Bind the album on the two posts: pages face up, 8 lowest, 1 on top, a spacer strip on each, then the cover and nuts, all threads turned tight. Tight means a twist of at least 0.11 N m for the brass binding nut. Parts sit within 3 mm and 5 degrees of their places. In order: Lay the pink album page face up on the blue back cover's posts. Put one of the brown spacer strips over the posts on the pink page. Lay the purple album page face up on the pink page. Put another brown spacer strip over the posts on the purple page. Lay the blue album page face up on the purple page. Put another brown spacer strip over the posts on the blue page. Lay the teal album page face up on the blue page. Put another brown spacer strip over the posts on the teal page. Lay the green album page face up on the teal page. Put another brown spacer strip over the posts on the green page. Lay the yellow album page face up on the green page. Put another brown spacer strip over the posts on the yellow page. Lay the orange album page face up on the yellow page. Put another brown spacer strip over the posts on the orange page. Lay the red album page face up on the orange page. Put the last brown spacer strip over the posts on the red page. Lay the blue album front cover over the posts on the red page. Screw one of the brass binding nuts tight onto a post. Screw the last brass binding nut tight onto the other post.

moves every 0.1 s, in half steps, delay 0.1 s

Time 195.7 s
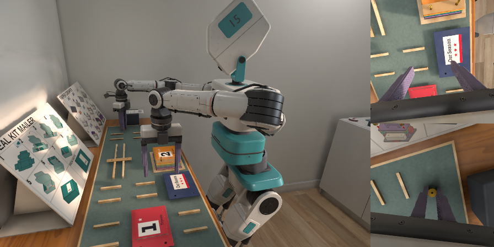C520 R411624551500600500517500598020e479562583 L483607409500600501597500524095e544533368

L489518375e536528475
L490524379
L490524391
L492522408
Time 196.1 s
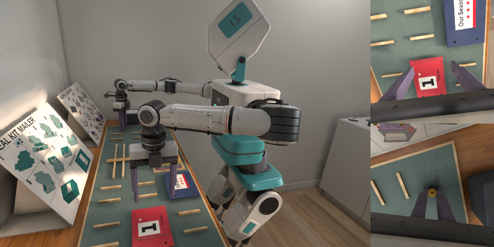C520 R411624551500600500517500598020e479562583 L480611382500600501597499525095e552540363

L493514438
L497508469
L498502490
hold
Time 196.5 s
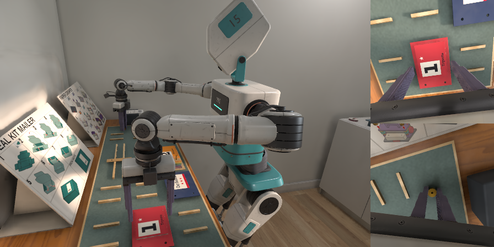C520 R411624551500600500517500598020e479562583 L480614370500600501597499525095e554543361

hold
hold
hold
L500506500
L500514500
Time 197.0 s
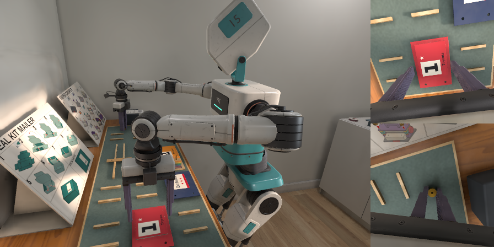C520 R411624551500600500517500598020e479562583 L479614370500600500597500525095e554543361

L502524500
L502528500
L500526500
L500522500
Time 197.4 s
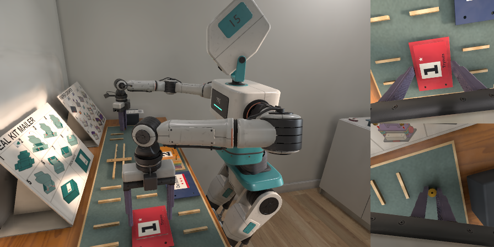C520 R411624551500600500517500598020e479562583 L480618370500600500597500525095e554544361

L500514500
L500508500
L500504500
hold
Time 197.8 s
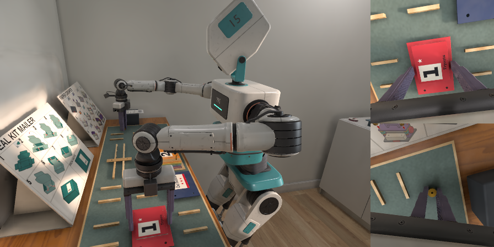C520 R411624551500600500517500598020e479562583 L480622370500600500597500525095e553546361

L500500500500500500484
hold
hold
hold
hold
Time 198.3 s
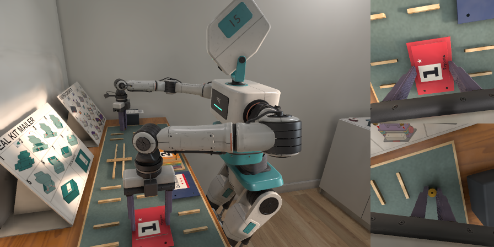C520 R411624551500600500517500598020e479562583 L480622370500600500597500525084e554546361

hold
L500500500500500500494
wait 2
L500490502
L500478510
L500454536e499476506
L500438563e494466511
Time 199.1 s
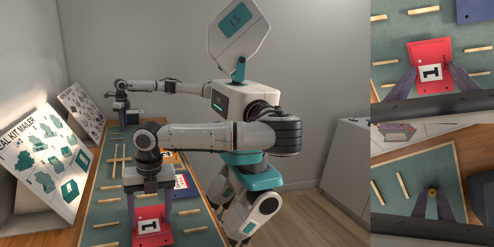C520 R411624551500600500517500598020e479562583 L480620371500600500597500525084e554545361

L500440589
L501456609
L502478620
L502494622
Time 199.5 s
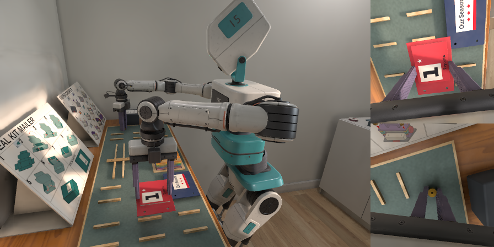C520 R411624551500600500517500598020e479563583 L480608390500600499597500525084e550538364

L502500622e452472533
L502500622e449468541
R500500500 L502500622
L502500620
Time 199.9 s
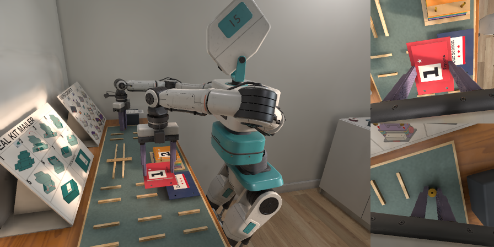C520 R411624551500600500517500598020e479562583 L480607417500600499597500525084e539531372

L500500619
L502502622
L502502622
L500500617
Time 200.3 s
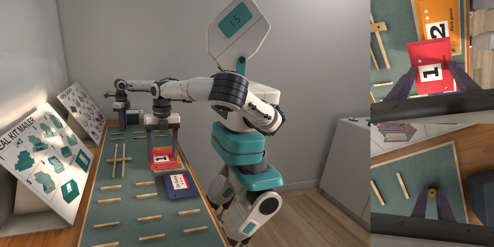C520 R411624551500600500517500598020e479562583 L481607444500600499597500525084e526527386

L500500605e458484578
L502502589
L501500559
L500500528
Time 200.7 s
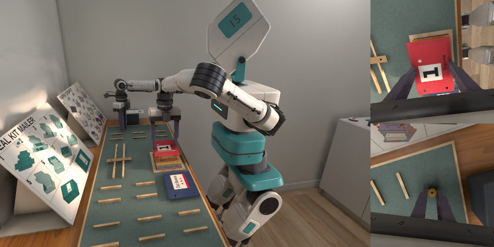C520 R411624551500600500517500598020e479562583 L481607467500600499597500525084e516523403

L499500508
L500500502
hold
hold
L500500498
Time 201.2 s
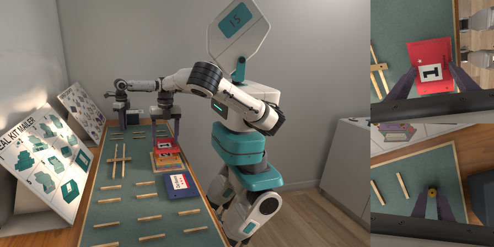C520 R411624551500600500517500598020e479562583 L481607471500600500597500525084e514523406

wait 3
L501500492
L504502484
L505506483
L504510484
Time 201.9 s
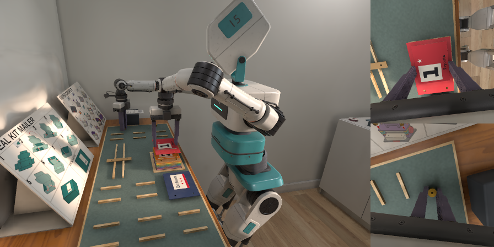C520 R411624551500600500517500598020e479563583 L481607470500600500597500525084e515523404

L502510488
L501508492
L501508496
L500506498
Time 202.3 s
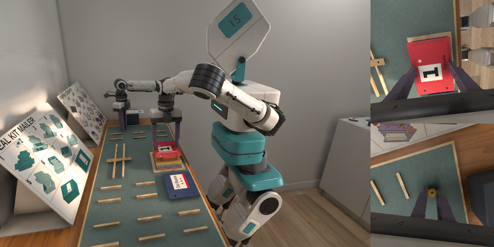C520 R411624551500600500517500598020e479563583 L482610467500600500597500525084e516524402

L500506498
L500506500
hold
hold
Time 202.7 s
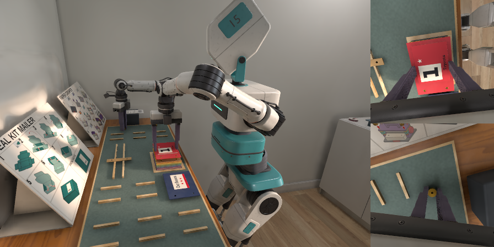C520 R411624551500600500517500598020e479563583 L482611466500600500597500525084e516525402

hold
L500508500
L500516500
L500518500
L500512500500502502510
